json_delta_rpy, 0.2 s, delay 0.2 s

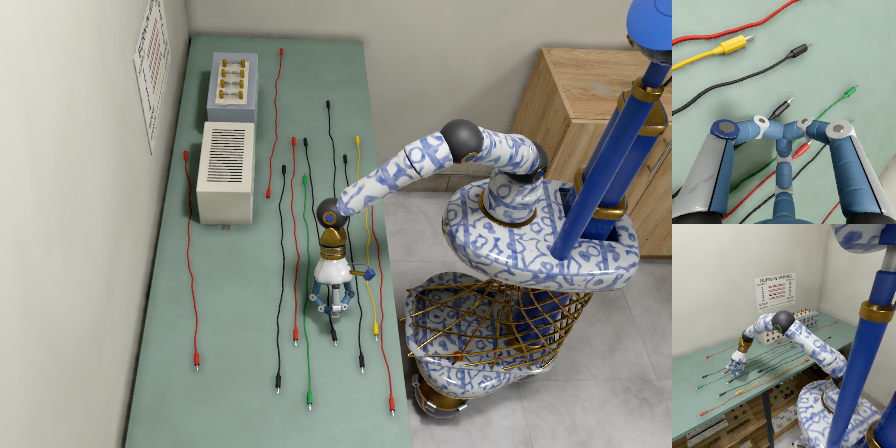R 516 386 56, -10 52 -85, 77 58 26, 0, tips 0 -7 133, 5 3 133, -7 4 133. Base. Camera 564 1251 1397, -2 -65 -76, -100 -5 7

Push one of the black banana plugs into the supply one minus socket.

{"arm": {"grip": 0.16, "thumb": {"thumb_x": 0.0, "thumb_y": -9.3, "thumb_z": 1.9}, "index": {"index_x": 9.6, "index_y": 6.1, "index_z": 1.8}, "middle": {"middle_x": -8.5, "middle_y": 5.0, "middle_z": 1.9}}}
